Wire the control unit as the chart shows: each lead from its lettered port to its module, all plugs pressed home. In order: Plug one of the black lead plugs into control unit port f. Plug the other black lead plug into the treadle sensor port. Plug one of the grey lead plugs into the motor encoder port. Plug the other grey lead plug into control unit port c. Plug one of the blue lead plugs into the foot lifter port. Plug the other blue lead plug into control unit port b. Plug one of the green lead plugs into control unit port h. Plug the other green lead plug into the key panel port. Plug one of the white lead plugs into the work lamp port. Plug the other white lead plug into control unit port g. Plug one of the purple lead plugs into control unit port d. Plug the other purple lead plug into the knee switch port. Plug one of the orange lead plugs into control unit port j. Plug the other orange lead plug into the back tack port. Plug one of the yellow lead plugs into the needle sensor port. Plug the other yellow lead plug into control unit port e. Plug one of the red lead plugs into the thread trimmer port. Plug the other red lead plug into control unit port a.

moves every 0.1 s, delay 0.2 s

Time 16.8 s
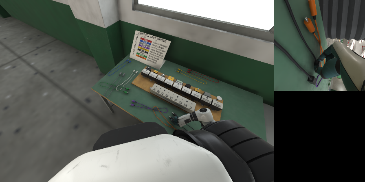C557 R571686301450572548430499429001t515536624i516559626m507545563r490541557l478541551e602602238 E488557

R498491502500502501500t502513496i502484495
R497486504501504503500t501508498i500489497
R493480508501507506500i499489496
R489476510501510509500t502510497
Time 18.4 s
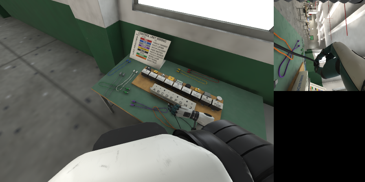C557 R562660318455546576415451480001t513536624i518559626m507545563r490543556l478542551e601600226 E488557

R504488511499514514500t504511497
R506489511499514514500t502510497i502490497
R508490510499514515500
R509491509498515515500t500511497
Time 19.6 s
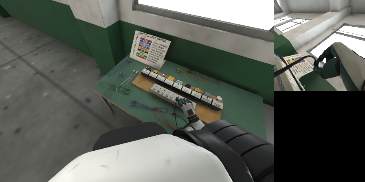C557 R576650328483530594467409523002t516534625i516558626m507545563r490543556l478542551e590607218 E488557

R513498503499514515500
R513500502499514515500i502489496
R513500502500514515500t501511496i502488496
R512500502500514515500t500510497i501490497
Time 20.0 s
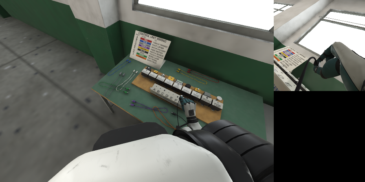C557 R582650329493529596489405528002t516535624i516559626m507545563r490543556l478542551e587609216 E488557

R512500502500514515500
R511501502500514515500i502490497
R510501502500514515500
R508500502500514515500
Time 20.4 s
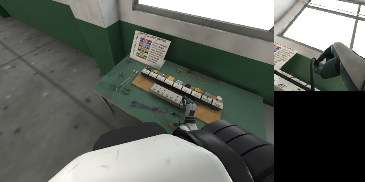C557 R588651329506528596515405527002t515535624i516559626m507545563r490543556l478542551e584610215 E488557

R507500503500514515500
R507500503500513515500i501489496
R506500504500513515500
R504500505500514515500
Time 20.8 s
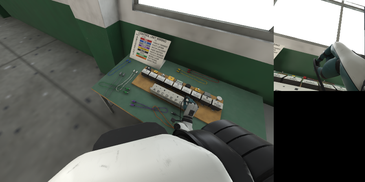C557 R592651330517530594539410521002t515535624i516559626m507545563r490543556l478542551e582612216 E488557

R503499507500514516500t502511497i502490497
R502499507500513516500
R501498508501513516500t502513496i502489496
R499498508501513515500t501511496i501490496
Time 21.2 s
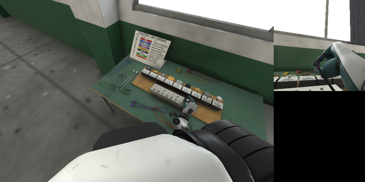C557 R594652332529535589563423510002t515535624i516559626m507545563r490543556l478542551e581614218 E488557

R498497508501513515500t501512497i502487496
R498497508501513516500t501511497i502489497
R498498508501513516500
R497498508501513516500i501488496
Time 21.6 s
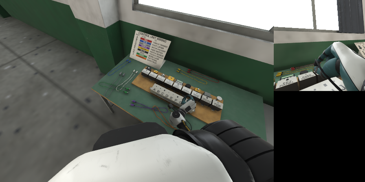C557 R595651334535540585578437497002t515535625i517559626m507545563r490543556l478542551e580617224 E488557

R495498508501513516500
R494498508502513516500t501513496i501487495
R492499508501512516500t502511497i502488496
R491499508501512516500
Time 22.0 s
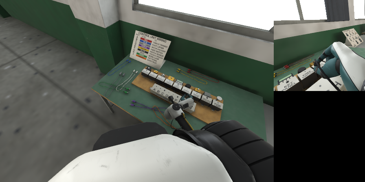C557 R594651337541546579588456481002t514535625i516558626m507545563r490543556l478542551e578620231 E488557

R490499507500512516500t502512496
R489500506500513516500t502513496i502487496
R487500505499513516500
R486501504499513516500t501511497i501488496
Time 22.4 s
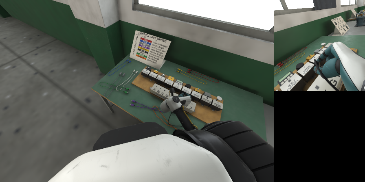C557 R590652339542555572591477465002t515535625i516558626m507545563r490543556l478542551e576622239 E488557

R485502503498513515500t501512497
R484505502497513515500t502514496i503486495
R484508500497512513500t502513496i502488496
R486511498497510511500
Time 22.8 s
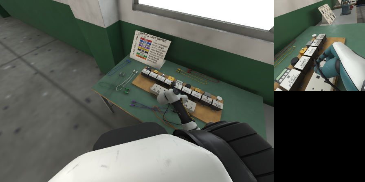C557 R584654340541567562585497447002t514534625i516558626m507545563r490543556l478542551e573624249 E488557

R491514496497508507500t502512496
R495515495497506504500
R497511496498504502500
R498505497
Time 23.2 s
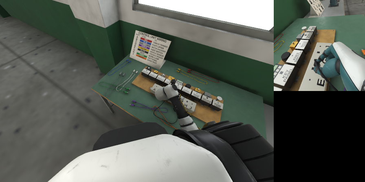C557 R581660338541572555579502439002t514534625i516558626m507545563r490543556l478542551e569625253 E488557

hold
hold
R499498500
hold
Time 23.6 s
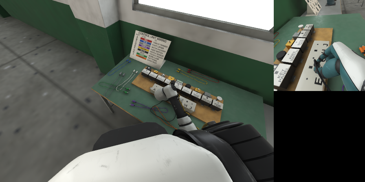C557 R580662337542573554578502437002t514534625i516558626m507545563r490543556l478542551e568625253 E488557

hold
R503500505500500501500
R507501509501500502500
R511501512501501503500
R511502512501501503500
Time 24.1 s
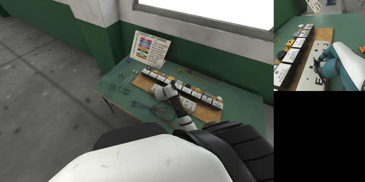C557 R582662339541573555578503437002t514534625i516558626m507545563r490543556l478542551e570625255 E488557

R509502510501501503500
R506502507
R502501504
R501502502
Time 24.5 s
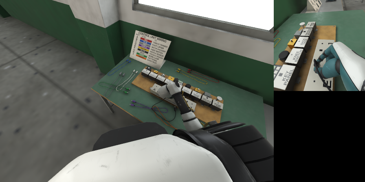C557 R586663343539574555577507436002t514534625i516558626m507545563r490543556l478542551e574622259 E488557

R500502500
R500502500
R499501499
R499501500
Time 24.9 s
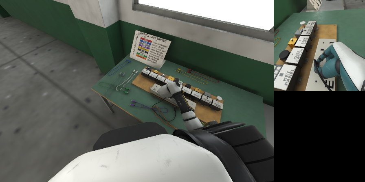C557 R587665344539574555577507436002t514534625i516558626m507545563r490543556l478542551e574622259 E488557

R499501500
hold
hold
hold
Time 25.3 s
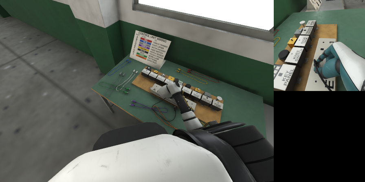C557 R587666344539574555577507436002t514534625i516558626m507545563r490543556l478542551e574622259 E488557

hold
R498499499
hold
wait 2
R499500500
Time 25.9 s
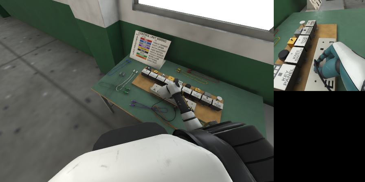C557 R586666344539574555577507436002t514534625i516558626m507545563r490543556l478542551e574623259 E488557

R499502499
R499504499
R499505499t501514496i502486495
Rt502516495i503484494
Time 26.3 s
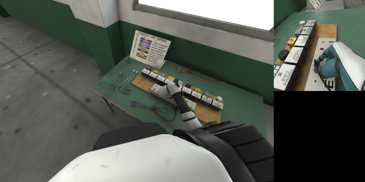C557 R586666344539574555577507436002t515534625i516558626m507545563r490543556l478542551e573623259 E488557

R499502500t502519494i503482493
Rt502521493i503480492
R499502500t502523492i503478491
Rt503525490i505476489
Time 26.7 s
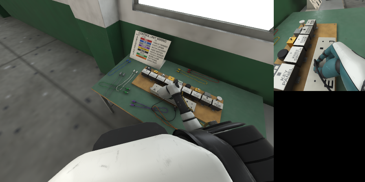C557 R587667344539574555577507436002t515535625i516558626m507545563r490543556l478542551e573623259 E488557

hold
hold
hold
hold
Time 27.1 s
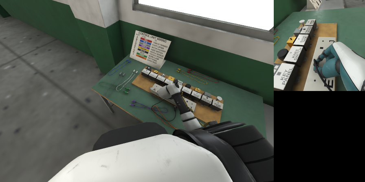C557 R587667344539574555577507437001t515535625i516558626m507545563r490543556l478542551e573623259 E488557

Rt502522492i504479491m500500501r500500501
R499500500t501511496i502490496m500498503r500499502l500500502
R499499500t500498499i500503499m500500506r500499505l501497505
Rt500493500i499507500m500499507r500498505l501497507
R499498500t500493500i499508500r500499504
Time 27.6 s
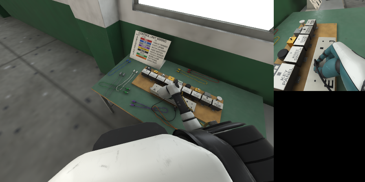C557 R586667344539574555577507437003t515533624i516560625m507544567r490542559l478540554e573623259 E488557

R499497500t500494500m500500502l500500504
R499492500498500497500t500498500i499502500m500500502r500500502l500500502
R499488501496500494500m500500502r500500502
R498486502494500492500t500501500i500499500r500500502
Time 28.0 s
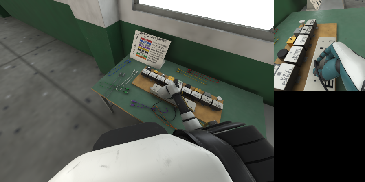C557 R586666344540574554577504436013t515527624i515566625m507543571r490541563l478539559e573623259 E488557

R498486502494500492500m499500502r500500502
R498491502497500494500
R499496501499500497500r500499501
Rr500499501
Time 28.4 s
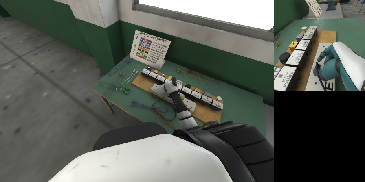C557 R587662344547574549577494437011t515528624i515566626m506543573r490541565l478539560e568624261 E488557

R500498499
hold
hold
hold
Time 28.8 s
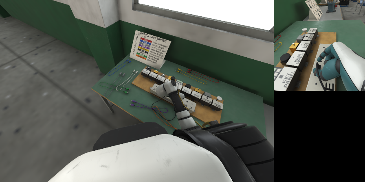C557 R587662344547573549577493437011t515528624i515566626m506543574r490540566l479539560e568625261 E488557

Rt500505500i500495500
R498500499
R497502498i500494500
Rt500504500i500494500m500500501
R499500499t500504500i501494500
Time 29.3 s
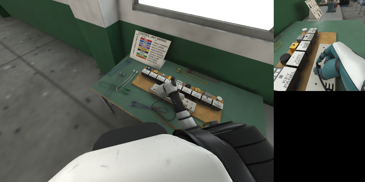C557 R586662344547573549577493437004t515533624i515561626m506543574r490540566l479539560e568625260 E488557

Rt500504500i501494500
Rt500499500i501494500
R499500500t501505499i501494498
R499503500t501510497i502490496m500500498r500500498l500500498
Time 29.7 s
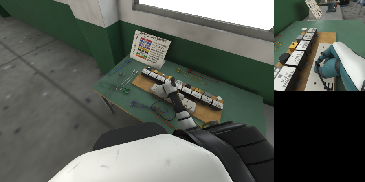C557 R586663344547573549577493437000t515535625i516556627m506543574r490540566l479539560e568625260 E488557

R499506500t501512497i502490496m500500497r500500497l501500497
R500508500t500510497i501492497
R500509500m500500497r500501498l500501498
R500510500l500501499
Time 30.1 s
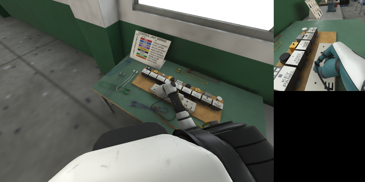C557 R587664344547573550577493436000t517536625i517554626m506543572r490540563l479539557e568625261 E488557

R500511500r500501499
R500509500
R499511500
R499512500
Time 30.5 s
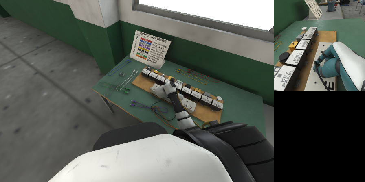C557 R587665345548572550577493436000t517536624i517555626m506543570r490541562l479540556e567625261 E488557

R499513499
hold
R500514500
R499514499
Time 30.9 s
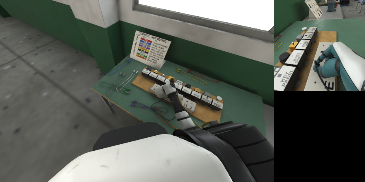C557 R587665345548572551577493436000t518537624i517555626m506543570r490541562l479540556e567625262 E488557

hold
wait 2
R500506500t497506498i500493498
R500499500t497500499i499500499m500500502r500499502l500500501
R500497500t497493500i498508500m500500504r500500502l500500502
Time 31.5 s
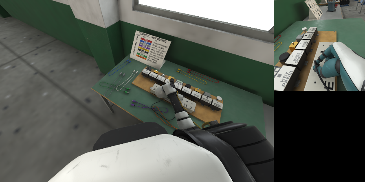C557 R587665345548572550577493437000t518537624i517555626m506543570r490541562l479540556e567625261 E488557

Rt498491500i498511500m500500502
R498497499t498491500i498512500m500500502r500500502l500500502
R498496499t499495500i499506500m500500501
R496493497t500499500i500502500
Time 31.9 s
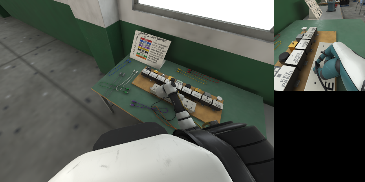C558 R586665343547573549577493437011t515528624i515564625m506543573r490541564l479540558e567625260 E488557

R494491495r500500501l500499501
R493488493
R493488494
R496491496
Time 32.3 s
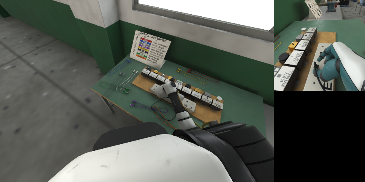C557 R585662342547573549577493437013t515527624i515566625m506543574r490541566l478539559e567625259 E488557

hold
hold
R499499500
hold
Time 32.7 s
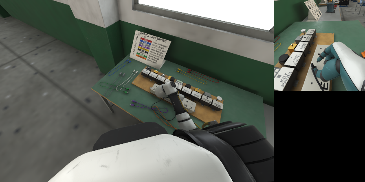C557 R584660341547573549577493437013t515527624i515566625m506543574r490541566l478539560e567625258 E488557

hold
R495489500501497498500t500504500i500495500
R492479499503493497500
R495473497503490494500t500504500i500495500
R502472494503488490500t500503500i501494500
R508475491502487487500t500503500i501495500
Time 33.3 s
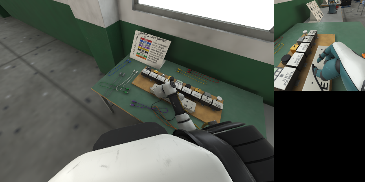C558 R582655341546571553580492441007t515530624i515562626m506543574r490541566l478539560e567626254 E488557

R512478490501486485500t500503500i501495500
R514481490501486484500t500504500i500498500
R514484491500487484500
R513486491500487484500t500501500i500498499
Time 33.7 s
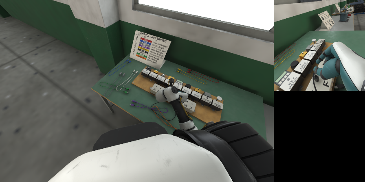C557 R587644338547560565588476459000t515535624i516556626m506543574r490541566l478539560e574623243 E488557

R512487492499487484500t500504499i501493498m500500499r500500499l501500499
R510489493498487485500t500501500i500498500m500500501r499500500l501500500
R508490494498487485500t500505499i500496499m500500499r500500499l500500499
R506492495498486485500t501508497i501493497m500500497r500500497l500500497
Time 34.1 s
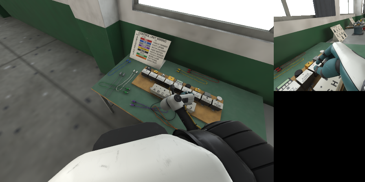C557 R592639335547552572587459473000t515537624i517552625m506543574r490541566l479539559e583618234 E488557

R505492496498486485500t500500501i500503501m500500501r500500501l500500501
R504493496498486485500i499505501m500500502l500500501
R503494496497486485500m500500502r500500502
R501496497497486486500
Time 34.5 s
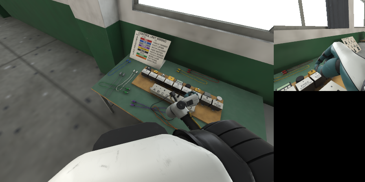C557 R594636333542545579580441491000t515539624i517553625m506543573r490540565l479539559e591610227 E488557

R500497497497486486500
R500498497497486486500
R499498497497486486500
R499499498497486486500
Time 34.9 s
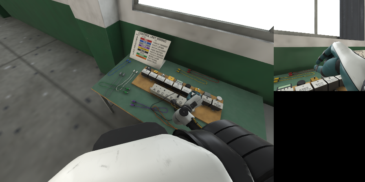C557 R595635332534541584567426509000t515538625i516556625m506543574r490540566l478539559e598602223 E488557

R498500498498486486500
R498500498498486486500
R498500498498485486500
R499500498499486485500
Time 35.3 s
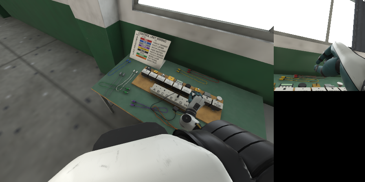C557 R594635331524539589545414525000t515538625i516556625m506543574r490540566l478539559e603595221 E488557

R498501498500486485500
R498501498500486485500
R498500498500486486500
R497500499501486486500
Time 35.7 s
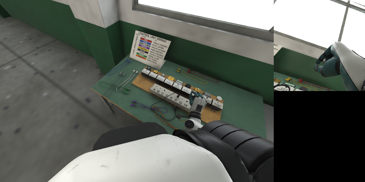C557 R594635330515536592524408532000t515538625i516556625m506543574r490540566l478539559e607589221 E488557

R496500499501486485500
R496501498501486485500
R495500498501486485500
R494501498502486486500
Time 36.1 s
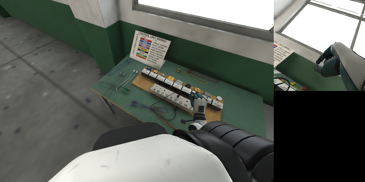C557 R592636329502534594494406534000t515538625i516556625m506543574r490540566l478539559e609586222 E488557

R493501498502485486500
R492503497502485486500
R491503497502485486500
R491504496502486486500
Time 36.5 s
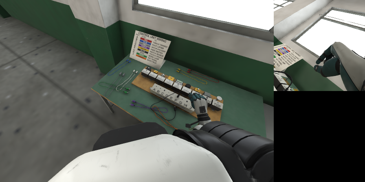C557 R590637328491532594472408529000t515538625i516556625m506543574r490540566l478539559e610585223 E488557

R490504496501486486500
R489506496501485486500
R488507495501485486500
R488508494501485486500
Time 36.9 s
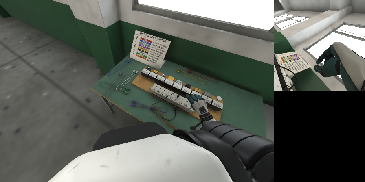C557 R586639326479534592450416519000t515538625i516556625m506543574r490540566l478539559e611585225 E488557

R488508493501484486500
R488509494501484487500
R488510493501485487500
R488510493501485487500
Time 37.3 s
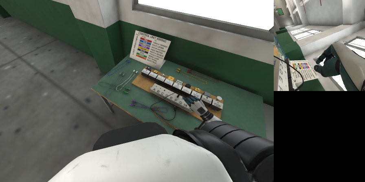C557 R581643323466538586432427505000t515538625i516556625m506543574r490540566l478539559e611586227 E488557

R489510492501484486500
R490510492502484487500
R490511492502484487500
R491511493502484487500
